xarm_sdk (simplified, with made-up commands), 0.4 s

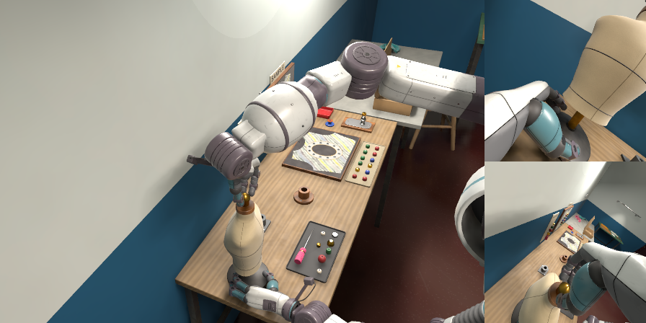R 650 244 1141, 0 -1 -100, 22 -98 1, 28, tips 22 30 153, 34 79 154, 8 78 154. L 622 264 811, 74 -56 -37, -64 -75 -14, 80, tips 24 -9 154, 30 -108 155, 7 -110 154. Base. Camera 127 926 1919, 48 -63 -61, -81 -59 -4
right.set_servo_cartesian([650.1, 244.2, 1141.0, 179.5, 0.4, 12.7])
right.set_gripper_position(202)
right.move_thumb(21.7, 29.8, 152.7)
right.move_index(34.0, 78.5, 154.4)
right.move_middle(8.4, 78.3, 153.6)
left.set_servo_cartesian([621.7, 264.3, 811.4, -158.8, -66.8, -60.1])
left.set_gripper_position(571)
left.move_thumb(24.2, -8.7, 153.9)
left.move_index(29.9, -107.8, 154.9)
left.move_middle(7.4, -110.0, 154.4)
base.move(0.0, 0.0, 0.0)

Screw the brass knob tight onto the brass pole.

right.set_servo_cartesian([649.1, 244.0, 1137.8, 180.0, 0.7, 53.4])
right.set_gripper_position(283)
right.move_thumb(21.4, 26.6, 152.9)
right.move_index(34.0, 86.4, 154.4)
right.move_middle(8.4, 86.1, 153.8)
left.set_servo_cartesian([621.1, 264.1, 806.4, -160.3, -66.5, -58.7])
left.set_gripper_position(563)
left.move_thumb(21.3, -8.6, 153.7)
left.move_index(29.9, -107.6, 154.9)
left.move_middle(5.8, -108.4, 154.1)
base.move(-0.1, 0.1, 0.0)
